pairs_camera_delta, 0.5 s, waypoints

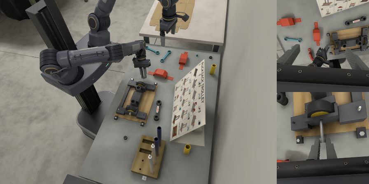R 40 -112 1387, 15 93 35, -89 -3 45, 14. L 166 -300 1067, 9 59 80, -54 71 -46, 110. Base. Camera 1095, -10 -59 -80

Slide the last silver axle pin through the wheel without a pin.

R: position x=-12 y=+32 z=-22 grip=-13 | L: position x=+0 y=+0 z=+0 | base forward=+0 left=+0 turn_left=+0.0
